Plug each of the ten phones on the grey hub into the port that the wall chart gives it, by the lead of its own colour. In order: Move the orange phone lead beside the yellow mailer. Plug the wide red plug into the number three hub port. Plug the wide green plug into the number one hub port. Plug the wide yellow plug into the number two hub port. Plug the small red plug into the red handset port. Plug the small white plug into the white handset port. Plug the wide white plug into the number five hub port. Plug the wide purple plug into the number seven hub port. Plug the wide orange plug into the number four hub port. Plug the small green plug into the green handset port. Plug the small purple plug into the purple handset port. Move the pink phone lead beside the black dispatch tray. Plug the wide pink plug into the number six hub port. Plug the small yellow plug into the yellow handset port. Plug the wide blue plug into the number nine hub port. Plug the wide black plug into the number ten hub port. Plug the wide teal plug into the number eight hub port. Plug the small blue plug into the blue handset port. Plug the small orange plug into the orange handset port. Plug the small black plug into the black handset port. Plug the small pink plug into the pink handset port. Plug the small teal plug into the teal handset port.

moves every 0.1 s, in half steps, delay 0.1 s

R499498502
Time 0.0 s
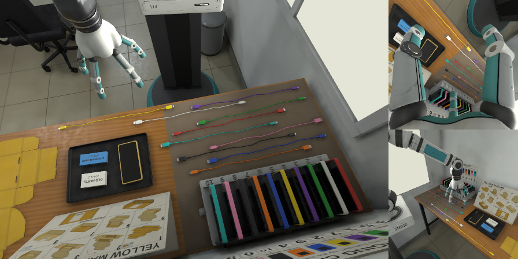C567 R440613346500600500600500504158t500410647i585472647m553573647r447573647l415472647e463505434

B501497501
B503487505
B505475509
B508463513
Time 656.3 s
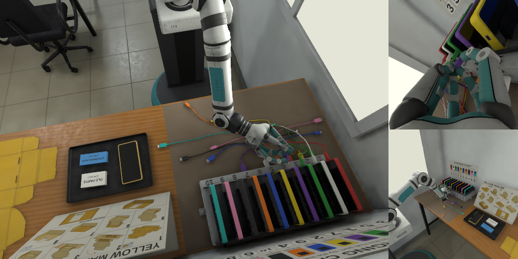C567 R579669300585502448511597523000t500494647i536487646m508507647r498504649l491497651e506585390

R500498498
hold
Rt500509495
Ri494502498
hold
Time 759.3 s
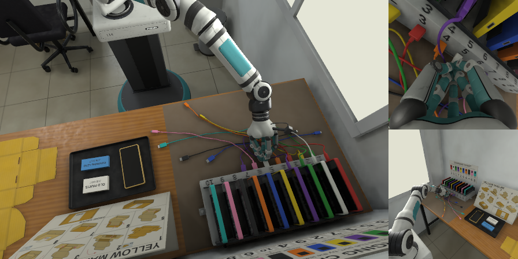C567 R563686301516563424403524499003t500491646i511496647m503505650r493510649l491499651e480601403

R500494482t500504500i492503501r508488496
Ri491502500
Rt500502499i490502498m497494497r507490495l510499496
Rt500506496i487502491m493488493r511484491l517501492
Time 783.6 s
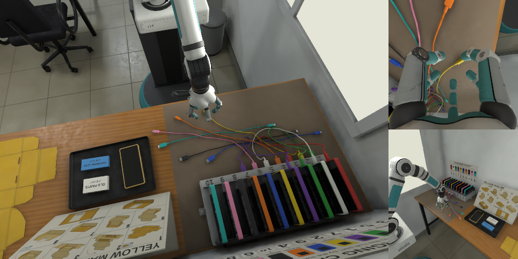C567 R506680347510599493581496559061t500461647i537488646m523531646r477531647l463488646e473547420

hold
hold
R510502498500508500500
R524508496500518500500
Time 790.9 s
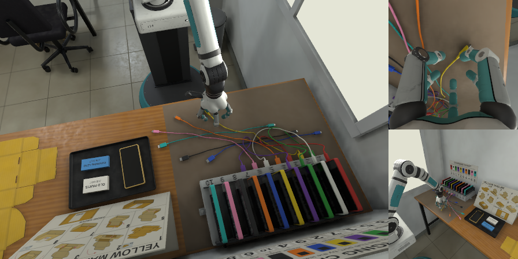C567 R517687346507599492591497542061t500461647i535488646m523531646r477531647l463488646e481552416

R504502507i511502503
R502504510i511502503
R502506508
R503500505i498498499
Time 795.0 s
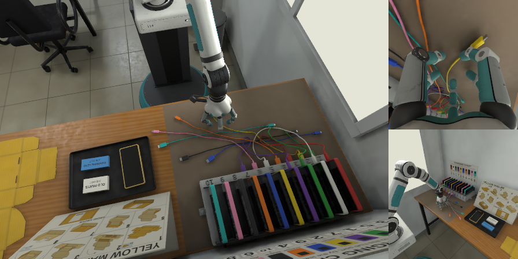C567 R522689341512598484593494538061t500461647i534486646m523531646r477531647l463488646e482554414

hold
Ri509506503
hold
Ri510507502
R501506506i510507502
R504506507i511508502
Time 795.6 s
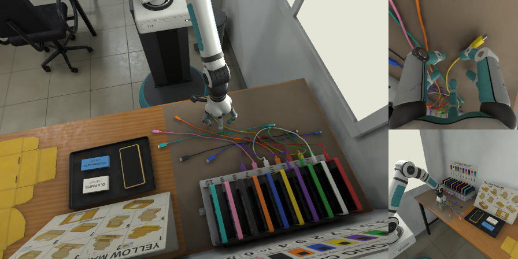C567 R523688341512598484592495538061t500461647i535486646m523531646r477531647l463488646e482554415

R504506507
R504506507i511508502
R504506507i511507502
R504506507
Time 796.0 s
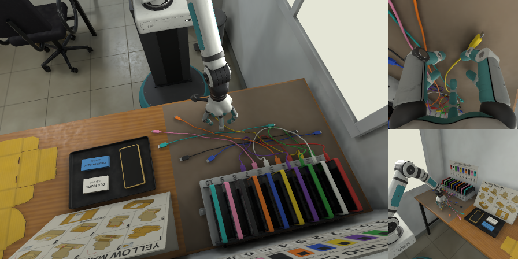C567 R523688342512598484592495538061t500461647i536489646m523531646r477531647l463488646e483554415

R504506507
Ri511505502
hold
hold
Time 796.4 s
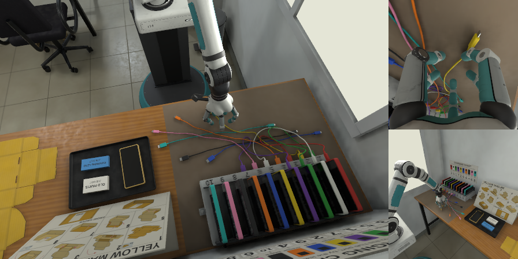C567 R524688342512598484592494538061t500461647i536489646m523531646r477531647l463488646e483554415

R499492504i511504502
R499478506498500499500
R497478513491492504500
R493484522482486511500i496497499
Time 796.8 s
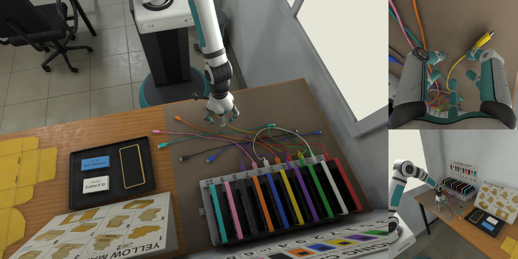C567 R524686343511598482592497540061t500461647i546493648m523531646r477531647l463488646e482552418

R492490527479484514500i491495499
R494492526479484514500i491496498
R492492527479484514500i494498499
R493494529479484514500
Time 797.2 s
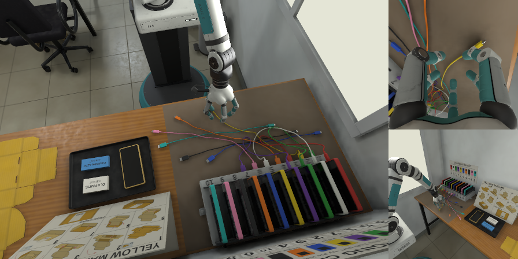C567 R522684348505594467585513550061t500461647i538489647m523531646r477531647l463488646e483547425

R492494527481484513500
R494494524481486513500
R496494517487490507500
R498496507495496503500
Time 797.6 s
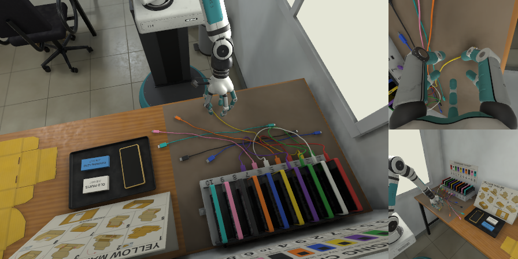C567 R522683353501590456578527556061t500461647i537488647m523531646r477531647l463488646e484545430

hold
hold
hold
R500498502502510500500
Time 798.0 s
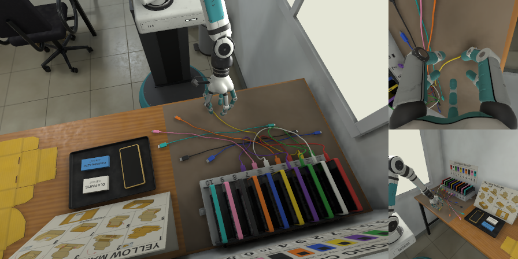C567 R521683353500589455578528556061t500461647i537488647m523531646r477531647l463488646e484545430

R504496501501522498500
R507496502501526498500
R507496502502526500500
R506496501504526499500
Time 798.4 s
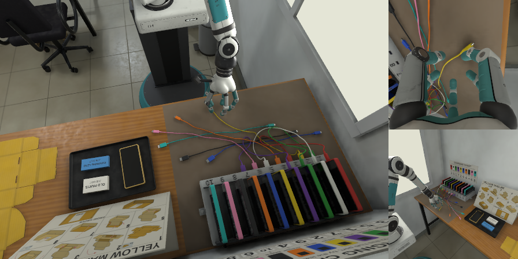C567 R523682353495590457586526544061t500461647i537488647m523531646r477531647l463488646e486546430

R504496501503524497500
R500498502502514500500
R499498502500504500500
R498498500
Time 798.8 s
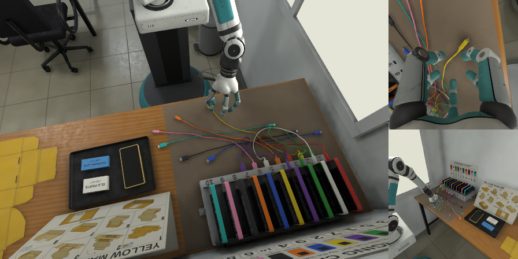C567 R524682353489591460591525532061t500461647i537488647m523531646r477531647l463488646e488547429

hold
hold
hold
R490500500492494500500
R480500501484486502500
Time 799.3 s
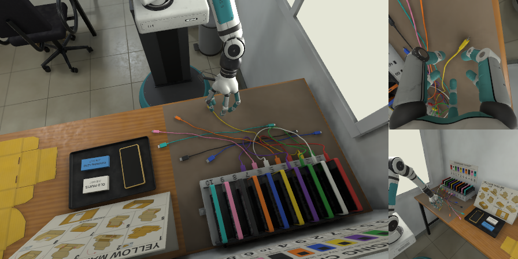C567 R523682353490590457591526533061t500461647i537488647m523531646r477531647l463488646e488547429

R476500502482484500500
R480500503484484500500
R488506503
R494512501
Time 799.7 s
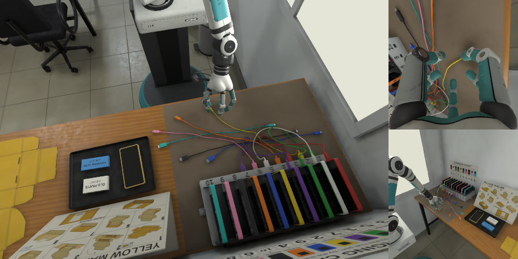C567 R519683353495585447587530539061t500461647i537488647m523531646r477531647l463488646e486546430

R498512500
R498508500500500498500
R494504499506500492500
R491500496515500484500i503501501
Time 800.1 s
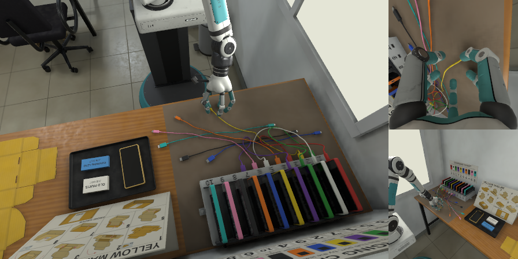C567 R519685353495585448587529540061t500461647i533487645m523531646r477531647l463488646e487546429

R490498492516500482500i505501502
R490498492516500482500i506500502
R493500496513500485500i507500502
R495500495509498487500i508499503
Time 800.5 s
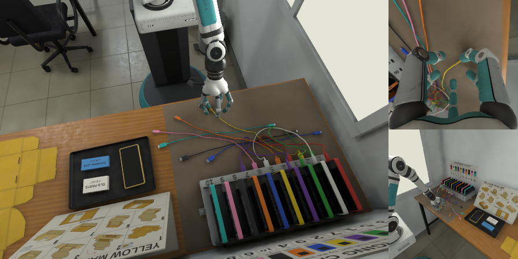C567 R518685352507591459590512542061t500461647i533489645m523531646r477531647l463488646e481545427

R495500497510498489500i509499503
R495500495508500490500i509498503
R493500496508500490500i510498503
R493500496508500490500i510497503
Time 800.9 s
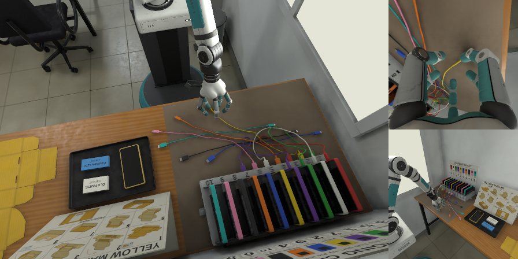C567 R517685351514593465590503543061t500461647i534490646m523531646r477531647l463488646e479545426

R493500496508500490500i510496503
R493502498508500490500i510496503
R494504499509500487500i510495503
R491504498513500485500
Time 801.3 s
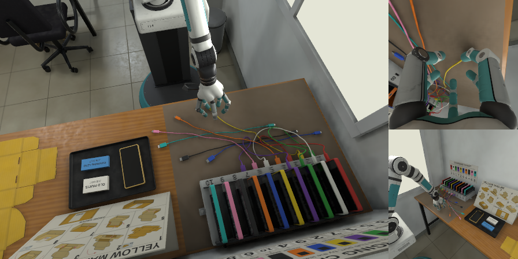C567 R517685350520593470590495542061t500461647i535489646m523531646r477531647l463488646e477545425

R491504496514500482500i511496503
R493504496516498480500i512497503
R493502496518498479500i508499502
R492498494518500479500i496502499
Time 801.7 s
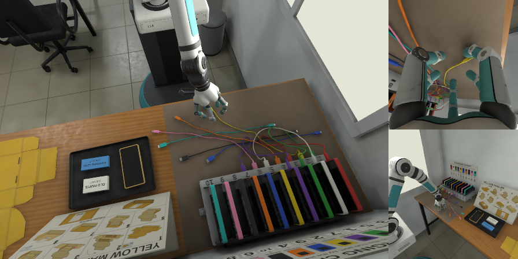C567 R515686349533593483588476541061t500461647i545485649m523531646r477531647l463488646e473547420

R492500494518500479500i492503498
R492500494516500480500
R491500496514500482500
R493498498508500490500
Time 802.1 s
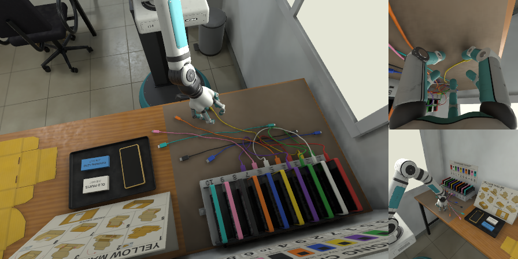C567 R514686348546588494583459537061t500461647i538488647m523531646r477531647l463488646e469551414

hold
hold
hold
hold
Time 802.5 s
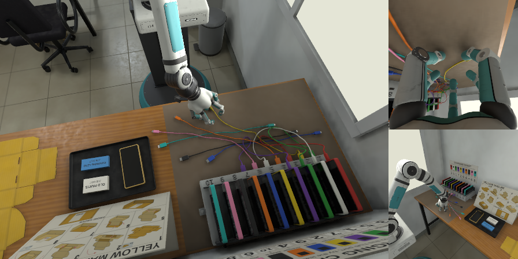C567 R514686348548588495583457536061t500461647i537488647m523531646r477531647l463488646e469551413

hold
hold
hold
hold
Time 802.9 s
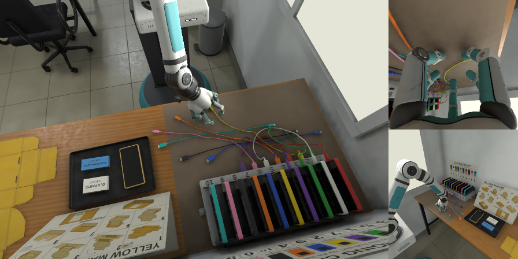C567 R514686348548588495583457536061t500461647i537488647m523531646r477531647l463488646e469551413

hold
hold
hold
hold
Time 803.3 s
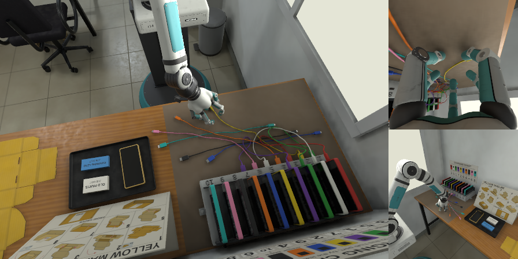C567 R514686348548588495583457536061t500461647i537488647m523531646r477531647l463488646e469551413

hold
hold
hold
hold
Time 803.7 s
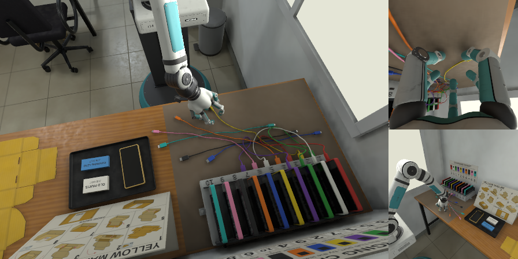C567 R514686348548588495583457536061t500461647i537488647m523531646r477531647l463488646e469551413

hold
hold
R498486500
R496476501500500502500
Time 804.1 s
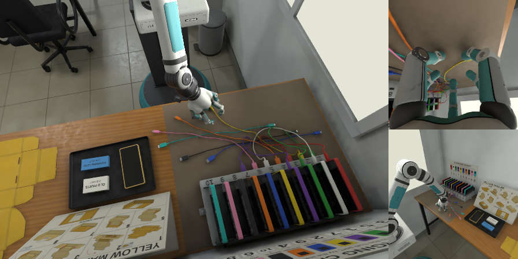C567 R514686348548588495583457536061t500461647i537488647m523531646r477531647l463488646e469551413

R496480509499498511500
R498492517497498521500
R501496520497498528500
R501496520497498528500
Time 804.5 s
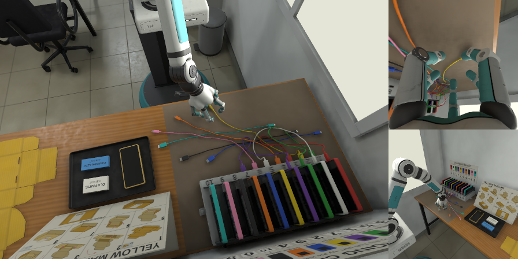C567 R514683351535593494587470538061t500461647i537488647m523531646r477531647l463488646e471548419

R499496521497498528500
R499496521497496528500
R500496518497496528500
R500496518498498525500
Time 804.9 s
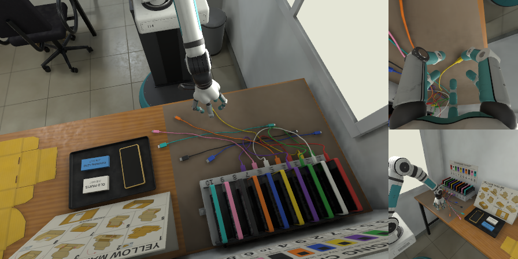C567 R513682355515598492591489540061t500461647i537488647m523531646r477531647l463488646e475546423

R499498513498500517500
R497498505
hold
hold
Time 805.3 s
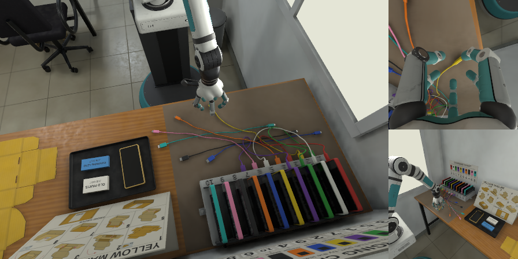C567 R513682356508599491591496541061t500461647i537488647m523531646r477531647l463488646e477546424

hold
R508502498500506500500
R516504496500512500500
R517504496500512498500
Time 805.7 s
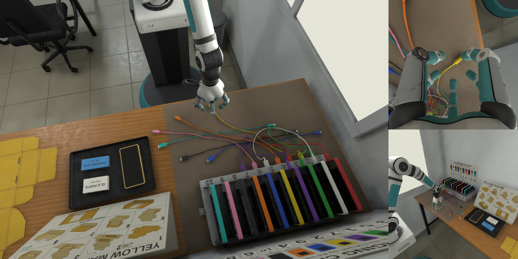C567 R515683356507599491593496536061t500461647i537488647m523531646r477531647l463488646e478546423

R512504497500510498500
R506512499500506500500
R500520500
R498520500
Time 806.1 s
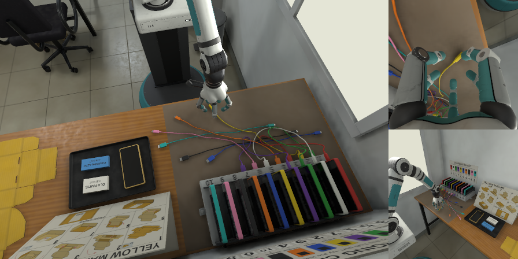C567 R517686355507599491595496532061t500461647i537488647m523531646r477531647l463488646e480548421

R499516502
R499510502
hold
hold
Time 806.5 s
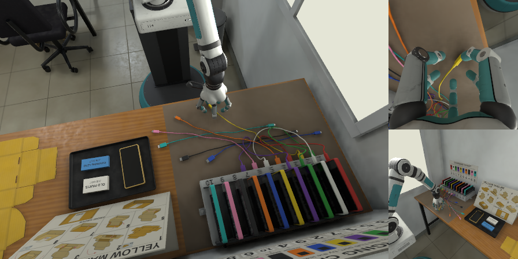C567 R517687355507599491595496532061t500461647i537488646m523531646r477531647l463488646e481549420

hold
hold
R500508498500500500500t500503500m499498500r502498500l502501500
R500510498505500503500t500506500i497501501m497496500r503496500l504501500
R500510498507500504500r503496500
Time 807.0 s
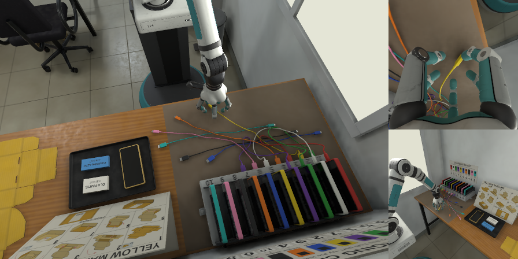C567 R517688355505600493595497532059t500463647i537488646m522530646r478531647l464488646e481550419

R500510498508500506500t500506500i497501501m497496500r503496500l504501500
R501510498508500506500t500506500i497501501m497496500r503496500l504501500
R501510498507500504500t500505500i497501501m497496500r503496500l504502500
R500510498507500504500t500505500i496501501m497496500r503496500l504502500
